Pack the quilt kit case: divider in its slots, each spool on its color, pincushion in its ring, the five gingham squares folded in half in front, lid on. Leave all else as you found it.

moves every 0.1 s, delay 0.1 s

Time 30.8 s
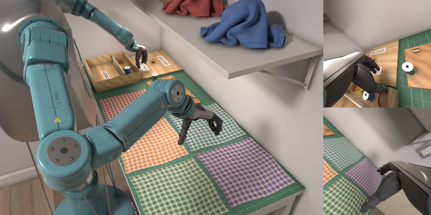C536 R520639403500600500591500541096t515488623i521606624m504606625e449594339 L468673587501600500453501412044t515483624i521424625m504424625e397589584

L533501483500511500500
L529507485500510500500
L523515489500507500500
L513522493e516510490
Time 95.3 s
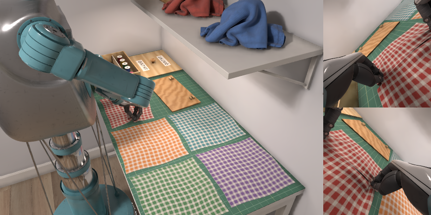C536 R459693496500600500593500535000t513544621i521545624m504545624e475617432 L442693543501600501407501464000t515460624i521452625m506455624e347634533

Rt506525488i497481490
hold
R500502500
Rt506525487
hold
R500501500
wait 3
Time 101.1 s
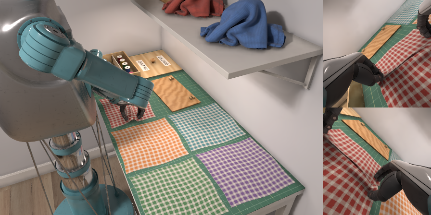C536 R457693496500600500594500533042t515518624i521575625m504575625e474618433 L442686543500600501407500464000t514457623i521453625m506455624e346634534

R500501500
hold
hold
Rt500501500i500499500m500498500
Rt500504500i500496500m500495500
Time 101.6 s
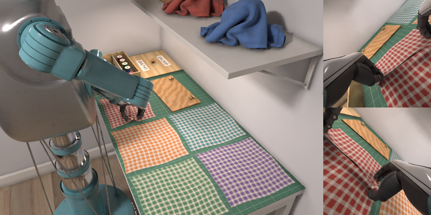C536 R457693496500600500594500533041t515518624i521575625m504575625e473618433 L442686543500600501407500464000t514457623i521453625m506455624e346634534

R500501500
Rt500504500i500496500m500495500
Rt500503500i500496500m500495500
Rt500503500i500496500m500495500
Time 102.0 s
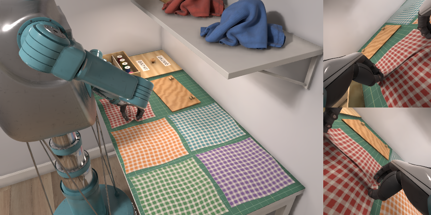C536 R457693496500600500594500533032t515523624i521570625m504569625e473618433 L442686543500600501407500464000t514457623i521453625m506455624e346634534

Rt500503500i500496500m500495500
Rt500503500i500496500m500495500
Rt500504500i500496500m500495500
Ri500496500m500495500
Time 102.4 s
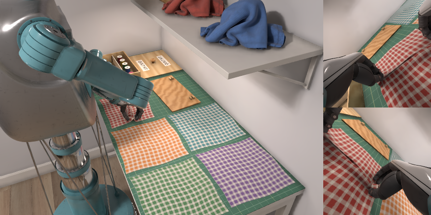C536 R457693496500600500594500533023t515526624i521565625m504563625e473618433 L442686543500600501407500464000t514457623i521453625m506455624e346634534

Rt500504500i500496500m500495500
Rt500504500i500496500m500495500
Rt500504500i500496500m500495500
Rt500504500i500496500m500494499
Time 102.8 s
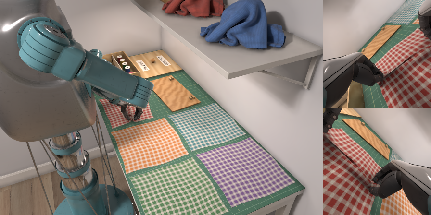C536 R457693496500600500594500533013t515530624i521560625m504557626e473618433 L442686543500600501407500464000t514457623i521453625m506455624e346634534

Rt500504500i500496500m500494499
Rt500504500i500496500m500495500
Rt500505500i500495500m500495500
Rt500505500i500495500m500495500
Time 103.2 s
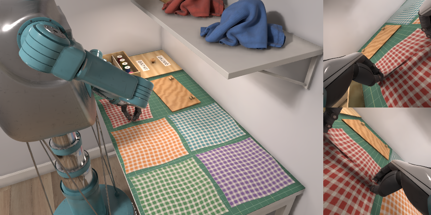C536 R457693496500600500594500533004t515534624i521555625m504551626e473618433 L442686543500600501407500464000t514457623i521453625m506455624e346634534

Rt500505500i500495500
Rt500505500i500495500
Rt500506500i500494499
hold
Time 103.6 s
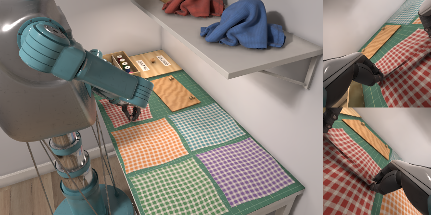C536 R457693496500600500594500533000t515537625i521552626m504549626e473618433 L442686543500600501407500464000t514457623i521453625m506455624e346634534

Rt500508497i499494498m500496498
Rt501514495i499491496m500495497
Rt501518494i498488496m501493497
Rt501518494
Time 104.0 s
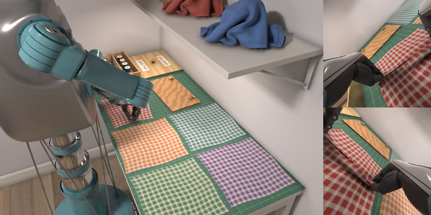C536 R457693496500600500594500533000t515537625i522551626m504548625e473618433 L442686543500600501407500464000t514457623i521453625m506455624e346634534

hold
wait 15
R500496500 L500497500
R500489500 L500495500
R501483500 L500492500
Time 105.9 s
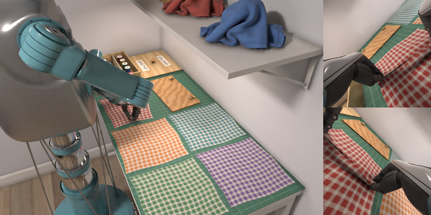C536 R457692496500600500594500533000t516537625i520551626m505548626e474617433 L442686543500600501407501464000t514457623i521453625m506455624e346633535

R501480501 L500490500
R502478502 L501487501
R503478502e509489503 L502485501
R505478502 L503483502
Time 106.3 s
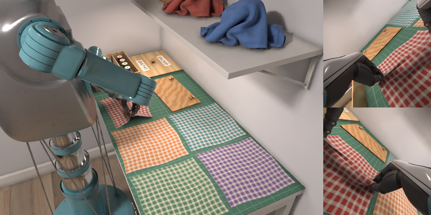C536 R457683496500600500594500533000t516537625i520551626m505548626e477614433 L442681543500600501407501464000t514457623i521453625m506455624e346633536

R505479502 L503482502
R506479502 L503481502
R506479503 L503481502
R507479503 L504480503
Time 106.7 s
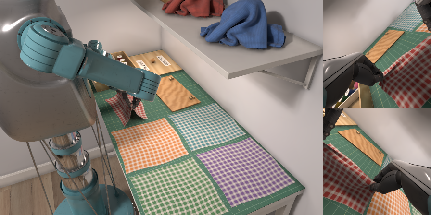C536 R460674497500600500594500533000t515537625i520551626m505548626e481610433 L443673544500600501407501464000t514457623i521453625m506455624e348633538

R508479504e508487502 L506480504
R509480505 L509481504
R510482506 L511482505
R511483506 L512483506
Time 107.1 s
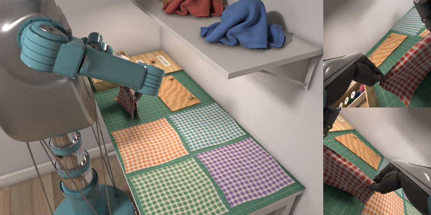C536 R463665499500600500594500533000t515537625i520551626m505548626e484605433 L446665545500600501407501464000t514457623i521453625m506455624e354634541

R512483506 L512483507
R511485505 L511485506
R508489504 L509489505
R504493503 L505494503
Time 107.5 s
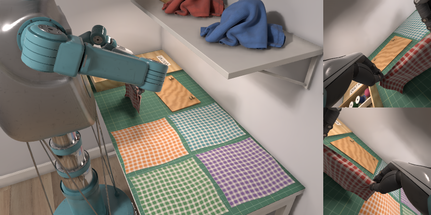C536 R468659501500600500594500533000t515537625i520551626m505548626e486602433 L451659548500600501407501464000t514457623i521453625m506455624e361635544

L502498501
R500500500
hold
hold
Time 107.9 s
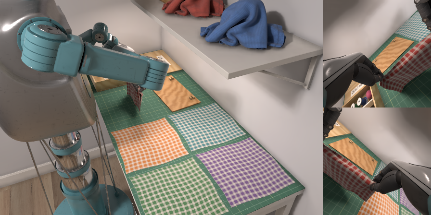C536 R469658501500600500594500533000t515537625i520551626m505548626e486601433 L452658548500600501407500464000t514457623i521453625m506455624e361635544

hold
hold
hold
hold
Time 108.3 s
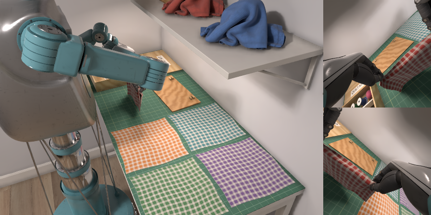C536 R469658501500600500594500533000t515537625i520551626m505548626e486602433 L452658548500600501407500464000t514457623i521453625m506455624e361635544

hold
hold
R502497500501502500500 L506495500501503500500
R504494499502505501500 L512489501502506500500
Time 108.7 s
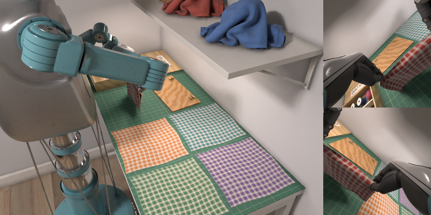C536 R469657501500600501595500532000t515537625i520551626m505548626e486602433 L453657548500600501406501465000t514457623i521453625m506455624e362635545

R505492498502507501500 L517485502502508501500
R505491498503509501500e502497500 L520483501502510501500
R506490497503509500500 L521482501503510501500
R506489497503509501500 L521483502503510501500
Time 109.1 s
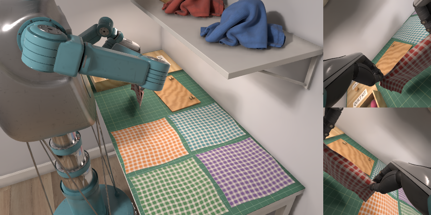C536 R471654501499600505598500521000t515537625i520551626m505548626e487601432 L461650549500600505403501478000t514457623i522453625m506455624e373634550

R506490497503509501500 L520483502503510501500
R505491498503508500500 L519483501503510501500
R504492498502507500500 L516486501502508500500
R503494499501505500500 L513490501501506500500
